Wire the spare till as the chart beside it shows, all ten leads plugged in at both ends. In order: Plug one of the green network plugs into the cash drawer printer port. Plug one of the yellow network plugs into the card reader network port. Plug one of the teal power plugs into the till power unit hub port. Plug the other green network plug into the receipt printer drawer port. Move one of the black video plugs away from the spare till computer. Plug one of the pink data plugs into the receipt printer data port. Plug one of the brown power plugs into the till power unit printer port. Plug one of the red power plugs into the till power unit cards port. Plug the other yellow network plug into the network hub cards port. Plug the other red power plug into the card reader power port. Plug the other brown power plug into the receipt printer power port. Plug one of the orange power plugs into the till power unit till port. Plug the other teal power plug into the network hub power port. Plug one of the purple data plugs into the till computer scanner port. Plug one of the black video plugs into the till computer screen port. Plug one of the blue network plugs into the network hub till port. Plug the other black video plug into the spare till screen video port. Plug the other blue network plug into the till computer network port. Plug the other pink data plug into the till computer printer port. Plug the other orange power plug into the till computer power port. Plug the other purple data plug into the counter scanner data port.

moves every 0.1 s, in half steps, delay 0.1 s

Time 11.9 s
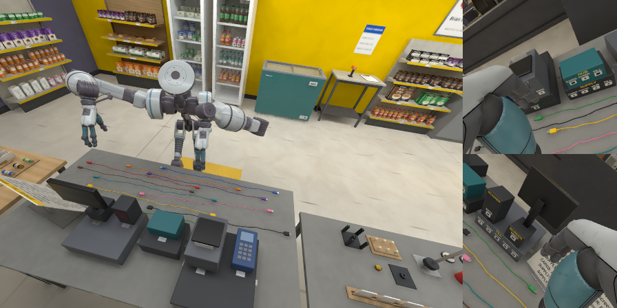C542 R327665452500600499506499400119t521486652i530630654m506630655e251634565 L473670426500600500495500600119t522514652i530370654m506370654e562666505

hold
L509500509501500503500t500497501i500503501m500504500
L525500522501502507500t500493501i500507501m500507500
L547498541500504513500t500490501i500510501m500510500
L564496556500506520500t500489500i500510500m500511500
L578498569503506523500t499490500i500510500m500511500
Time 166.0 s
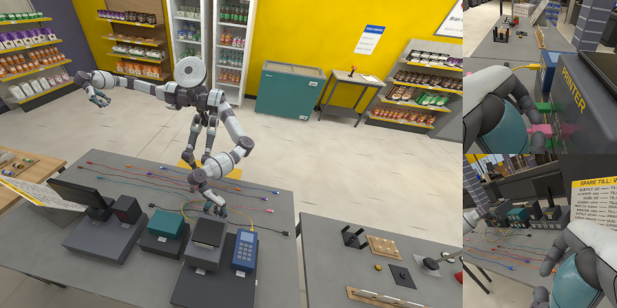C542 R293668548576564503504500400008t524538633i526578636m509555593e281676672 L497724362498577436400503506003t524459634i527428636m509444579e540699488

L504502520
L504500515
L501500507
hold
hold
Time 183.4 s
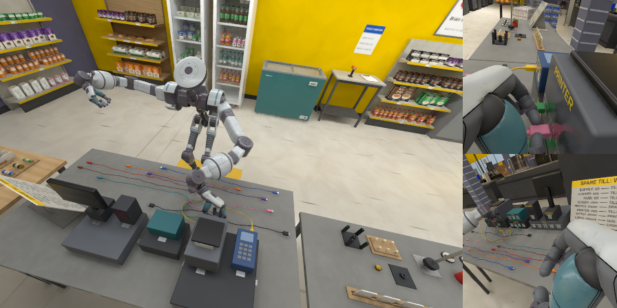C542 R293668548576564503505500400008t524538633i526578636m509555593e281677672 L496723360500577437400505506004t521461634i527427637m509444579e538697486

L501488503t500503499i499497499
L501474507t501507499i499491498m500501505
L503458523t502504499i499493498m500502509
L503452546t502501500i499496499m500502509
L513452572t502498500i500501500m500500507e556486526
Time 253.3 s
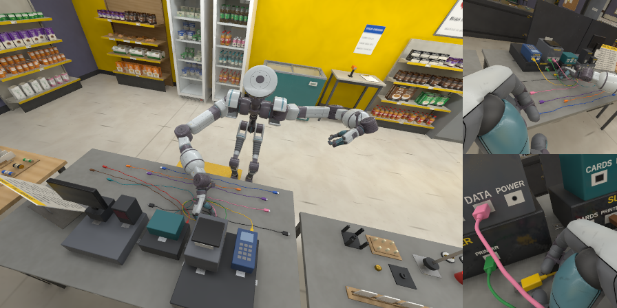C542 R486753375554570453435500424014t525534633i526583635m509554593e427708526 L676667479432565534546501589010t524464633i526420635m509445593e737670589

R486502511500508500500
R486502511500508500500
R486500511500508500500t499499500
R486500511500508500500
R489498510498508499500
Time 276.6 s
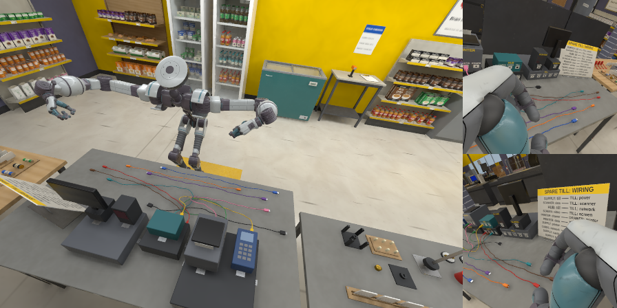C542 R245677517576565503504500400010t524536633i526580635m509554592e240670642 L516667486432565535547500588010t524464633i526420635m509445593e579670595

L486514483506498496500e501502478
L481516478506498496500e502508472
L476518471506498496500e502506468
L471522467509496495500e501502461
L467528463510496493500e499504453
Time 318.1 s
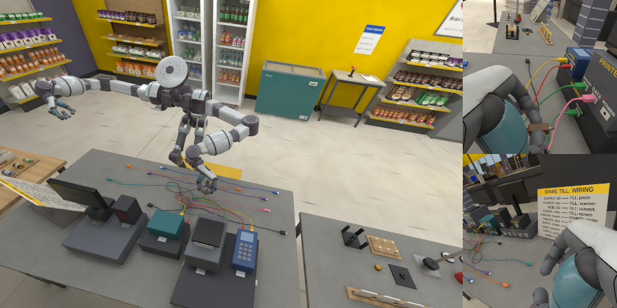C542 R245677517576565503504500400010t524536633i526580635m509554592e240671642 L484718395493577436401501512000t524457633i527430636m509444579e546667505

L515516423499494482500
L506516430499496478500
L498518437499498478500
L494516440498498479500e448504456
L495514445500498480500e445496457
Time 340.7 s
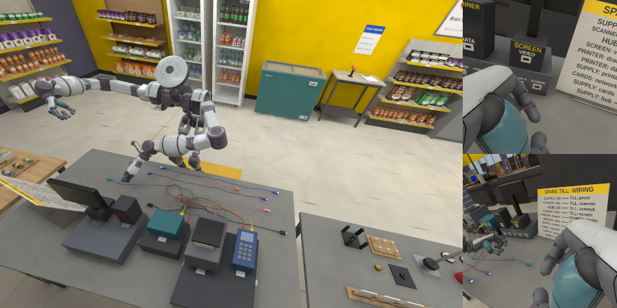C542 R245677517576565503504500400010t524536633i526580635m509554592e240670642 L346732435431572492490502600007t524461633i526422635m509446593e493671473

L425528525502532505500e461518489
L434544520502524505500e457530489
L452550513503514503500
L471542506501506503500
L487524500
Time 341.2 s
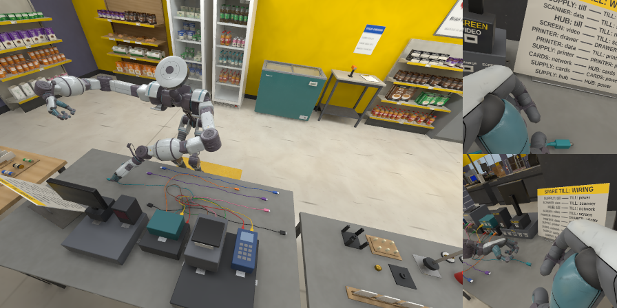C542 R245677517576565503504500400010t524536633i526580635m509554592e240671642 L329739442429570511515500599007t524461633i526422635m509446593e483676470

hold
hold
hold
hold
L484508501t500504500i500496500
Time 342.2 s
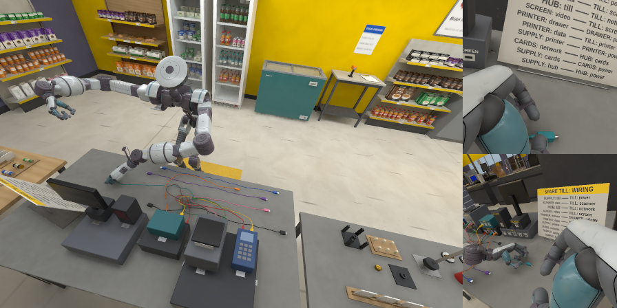C542 R245677517576565503504500400010t524536633i526580635m509554592e240670642 L317747443429569512517501599012t524465633i526418635m509446593e472682469

L481528502500500500500
L488522501
L496514500
hold
hold
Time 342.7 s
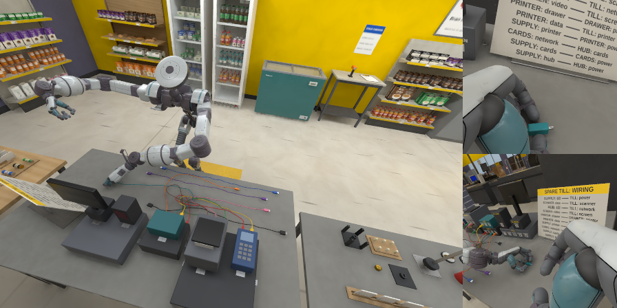C542 R245677517576565503504500400010t524536633i526580635m509554592e240670642 L313753443429569512517501599012t524465633i526418635m509446593e467688469

hold
Lt500499500i500502500
Lt500495500i500505500
hold
Li500505500
Li501505500
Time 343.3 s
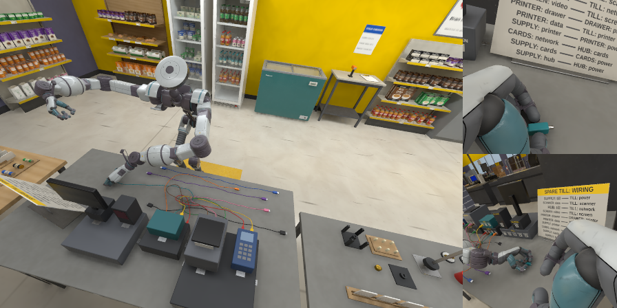C542 R245677517576565503504500400010t524536633i526580635m509554592e240670642 L313753443429569512517501599007t524461633i526422635m509446593e467688469

Li501505500
Lt500498500i501505500
Lt500497500i500505500
Lt500500501i499500500
Lt501491497i501508496m500500498
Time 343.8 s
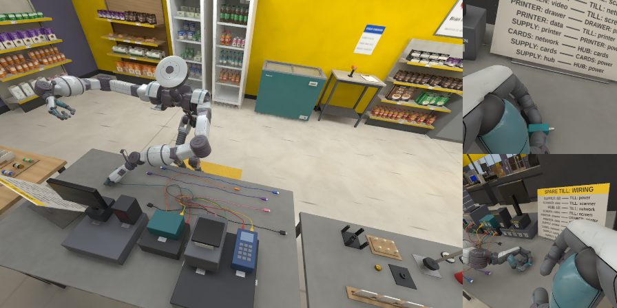C542 R245677517576565503504500400010t524536633i526580635m509554592e240670642 L313753443429569512517501599001t524459633i527429636m509446593e467688469

Lt502482491i503517490m500501496
Lt503476486i505523485
L500496500t503476487m500500496
L500478500m500500496e501480498
L500458500i503523485m500500496e503466497
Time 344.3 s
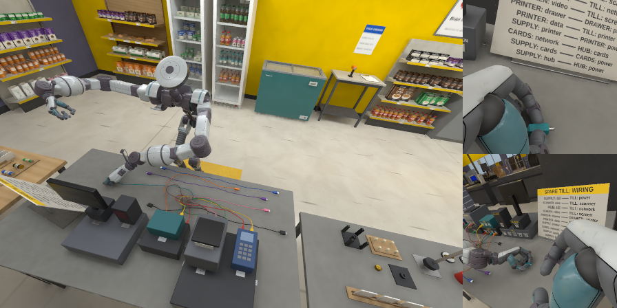C542 R245677517576565503504500400010t524536633i526580635m509554592e240670642 L313752443429569512517501599000t523457633i528430636m509446588e467687469

L501440494500496500500m500500496e502454496
L504434486499488497500m500500496e499452497
L509434471498478495500e490452498
L513440462499468493500i504523484m500500497e481458498
L516452455497462492500e472464498
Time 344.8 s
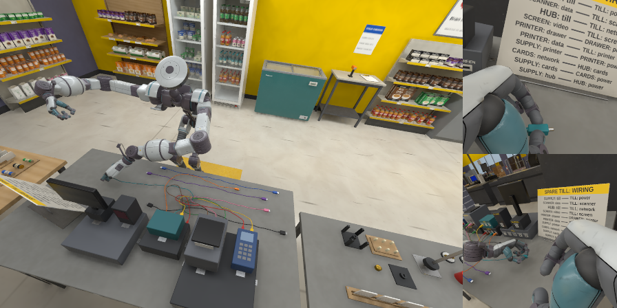C542 R245677517576565503504500400010t524536633i526580635m509554592e240670642 L314739440429570506509501600000t523457633i528430636m509446582e467678468

L517456453497460492500m500499498e470466499
L524460452497458492500e471466500
L535462452497458492500m500498499e478468501
L555470453495458491500e488472501
L574476455495460491500e508476502
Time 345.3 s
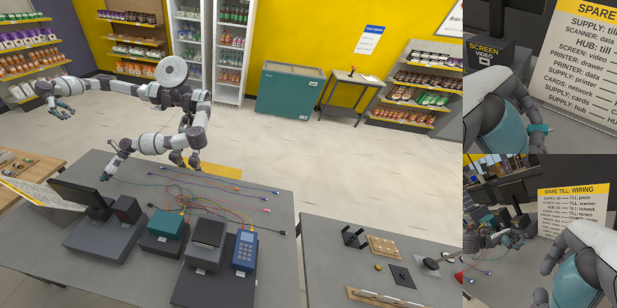C542 R245677517576565503504500400010t524536633i526580635m509554592e240670642 L320728428435574481475503597000t522457633i528430636m509445579e461669468

L595488460497462492500e528484502
L607496463497466492500e545488503
L614500467497466492500e547494504
L614500469497468492500e550490506
L612502468499468493500e548490506
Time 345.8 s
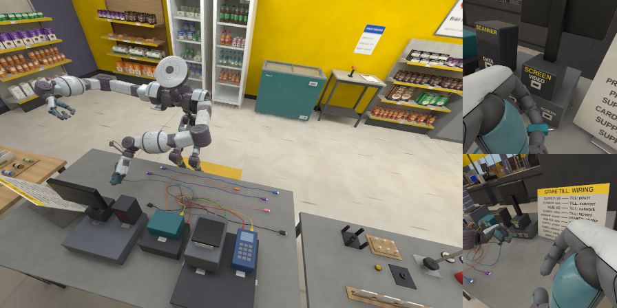C542 R245677517576565503504500400010t524536633i526580635m509554592e240670642 L344724417449576461447508584000t522457633i528430636m509444579e469665468

L612500468499468493500e549494507
L612502468499468493500e545498507
L614502469499468493500e547500508
L613500466497468492500e544494509
L613500466497468492500e540496509
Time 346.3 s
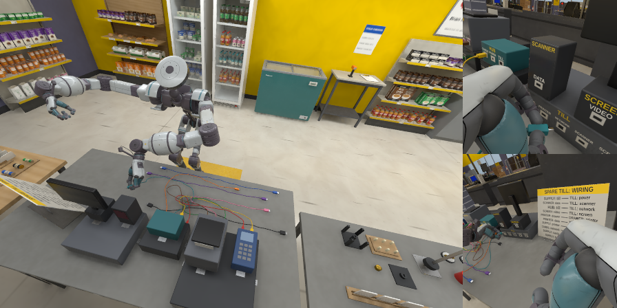C542 R245677517576565503504500400010t524536633i526580635m509554592e240670642 L373724408465578448427512567000t522457633i528430636m509444579e482664470

L613500466499466493500e542498510
L613502466499466493500e542500510
L611502465498468495500e537500510
L611500465497468492500e539504511
L611498465497468492500e533502511
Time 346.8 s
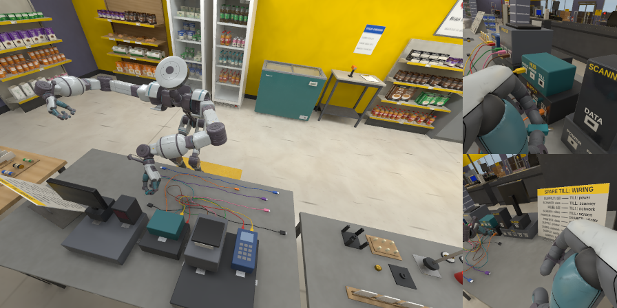C542 R245677517576565503504500400010t524536633i526580635m509554592e240671642 L402724399484578439412517545000t522457633i528430636m509444579e493664473

L612502468499468493500e534504511
L611500465498468495500e528498511
L611500465498468495500e524500509
L601502463496470494500e519506507
L586508460498474495500e512512503
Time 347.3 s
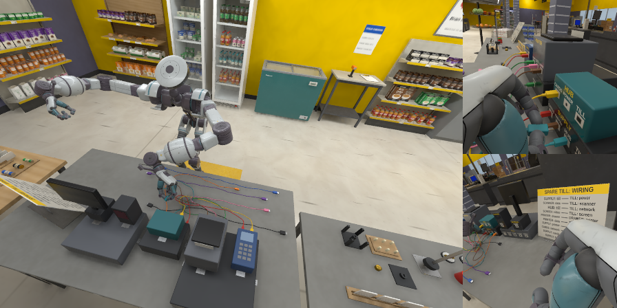C542 R245677517576565503504500400010t524536633i526580635m509554592e240670642 L431723390504577436404521519000t522457633i528430636m509444579e502664476

L550512455498484495500e491510496
L515518452
L493516457
L490508465500500500500
L494502480
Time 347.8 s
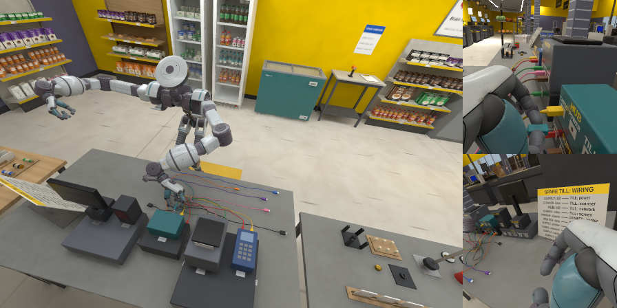C542 R245677517576565503504500400010t524536633i526580635m509554592e240670642 L443727378515576437403525507000t522457633i528430636m509444579e499667475

hold
hold
hold
hold
L497500497497498503500
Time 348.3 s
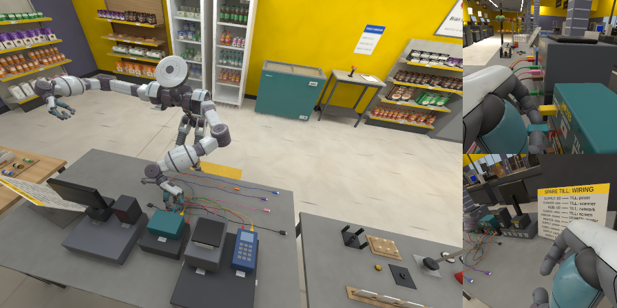C542 R245677517576565503504500400010t524536633i526580635m509554592e240670642 L442727377514576437403524507000t522457633i528430636m509444579e498668474

L494498493494496504500
L494498489
L496500485497500501500
L497500483
L498500486e490494498
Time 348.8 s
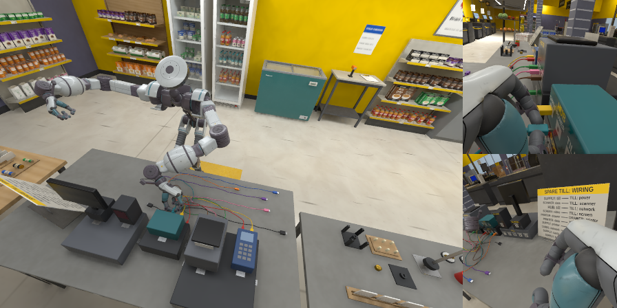C542 R245677517576565503504500400010t524536633i526580635m509554592e240670642 L441726374514575435403523505000t522457633i528430636m509444579e497669474

L496500489
L497500492
L497500492
hold
hold
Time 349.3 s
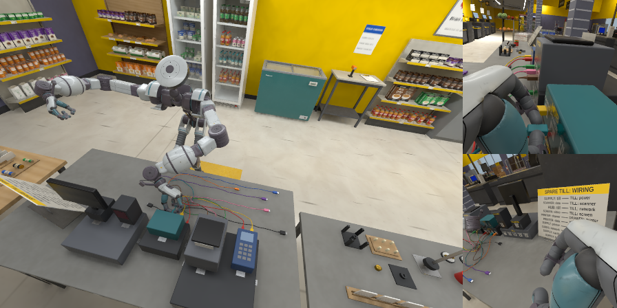C542 R245677517576565503504500400010t524536633i526580635m509554592e240670642 L441726372514574435403523505000t522457633i527430636m509444579e495668473

L497500497
hold
L496500494
L495500491
L494500489
L495500487
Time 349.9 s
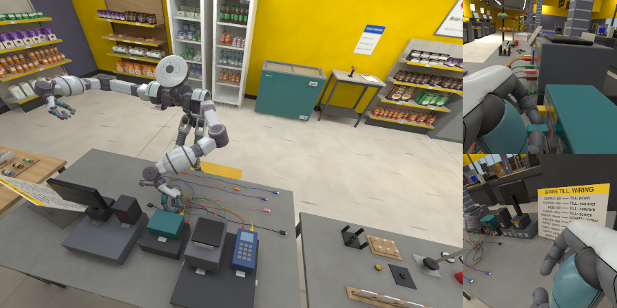C542 R245677517576565503504500400010t524536633i526580635m509554592e240670642 L441726372514574435403523505000t522457633i527430636m509444579e495668473

L493502486
L494502484
L494504484
L492504483
L492506483
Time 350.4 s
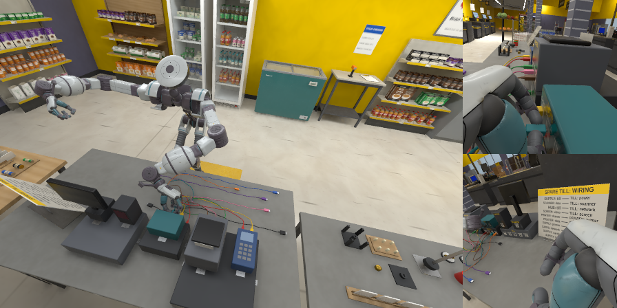C542 R245677517576565503504500400010t524536633i526580635m509554592e240670642 L440726370514574435403522505000t520456632i527429636m509444579e494669473

L494504489
L497502492
L499500497
L499500502
hold
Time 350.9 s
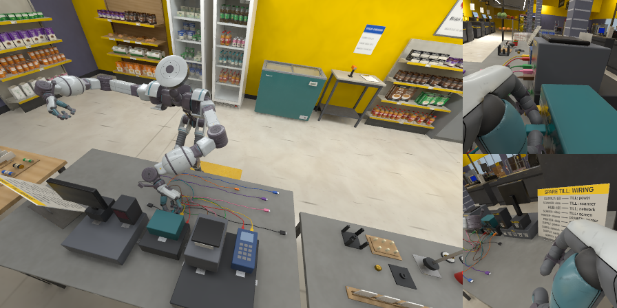C542 R245677517576565503504500400010t524536633i526580635m509554592e240670642 L440726370514574434403522505000t520456633i527429636m509444579e493669473

hold
L498500499
hold
Lt505482491i503518489
L496500500t502494498i501507497
Lt500501500i499500500
Li499499500
L496502498t500502500
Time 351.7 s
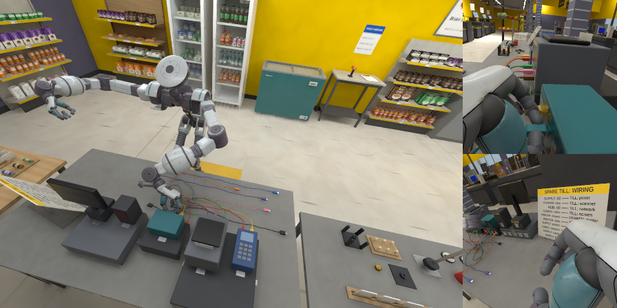C542 R245677517576565503504500400010t524536633i526580635m509554592e240670642 L440726370514574434403522505000t520457633i527429637m509444579e494669473

Li500500499
L498500499t500503500i500498499
L499488502t501505500i500493499m500501504
L498476508t502504500i499493498m500500507e505480503
L498462523t503501500i500496499m500500507
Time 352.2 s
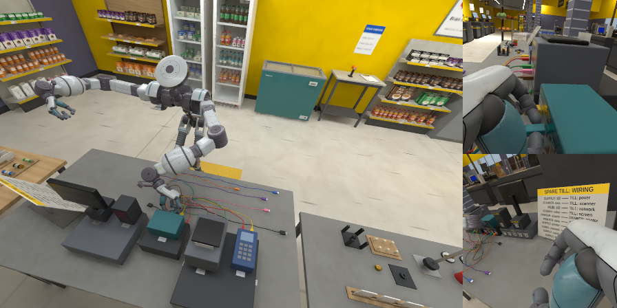C542 R245677517576565503504500400010t524536633i526580635m509554592e240670642 L439725370514574435403522505007t521461633i527423636m509445581e494667473

L499456541i500501500m500500507
L507460567m500501506
L519470588m500501505e557476524
Re500500500 L528478603e564480527
L529478606m500500502e565482530
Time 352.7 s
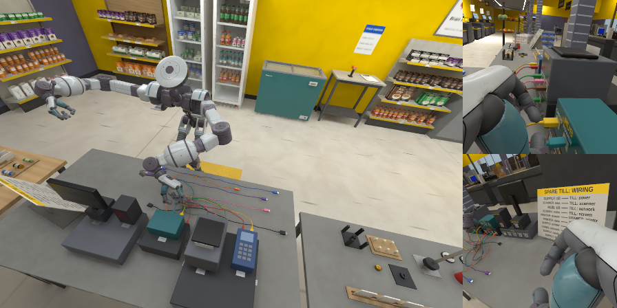C542 R245677517576565503504500400010t524536633i526580635m509554592e240670642 L441717383514574434403523505007t523462633i527422636m509445591e502663476

L528486601t501500501e560496528
Re500500500 L524482586e546478525
Re500498500 L519490568e528468520
L513488548e513458515
L507498528e506478507
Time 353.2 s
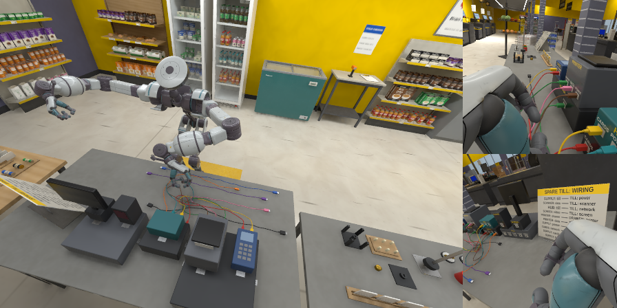C542 R245677517576565503504500400010t524536633i526580635m509554592e240670642 L447712406513574434403522505007t524462634i527422636m509446593e515658483

Le497490501
L500502500
hold
hold
B500499500
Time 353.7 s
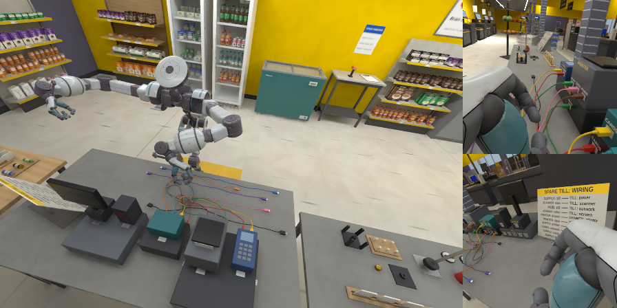C542 R245677517576565503504500400010t524536633i526580635m509554592e240670642 L448712409514574435403523505007t524462634i527422636m509446593e516655484

B499496500
B499492500
B498487501
B498482501
B497478501
